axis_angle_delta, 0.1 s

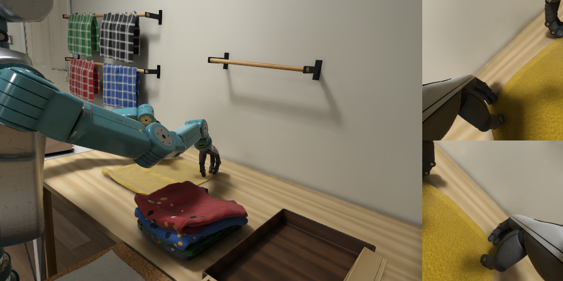R 724 -88 17, 1 0 -100, 99 13 1, 33, tips 15 24 124, 21 70 125, 5 73 125. L 689 141 16, 0 0 -100, -99 -12 0, 33, tips 15 -24 123, 21 -71 124, 4 -73 124. Base. Camera -33 -836 462, 68 67 -28, 72 -69 8

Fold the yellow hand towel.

right position: -0.2 -0.1 -0.3; rotation: -0.25 0.91 -0.34 0.3; gripper: 1.0; thumb: 0.1 1.6 -0.3; index: 0.0 -1.0 -0.2; middle: 0.0 -0.6 -0.1
left position: -0.2 0.0 -0.3; rotation: 0.05 1.00 0.08 0.2; gripper: 1.1; thumb: 0.2 -1.5 -0.3; index: -0.1 1.0 -0.2; middle: 0.0 0.6 -0.1
base: 0.0 0.0 0.0
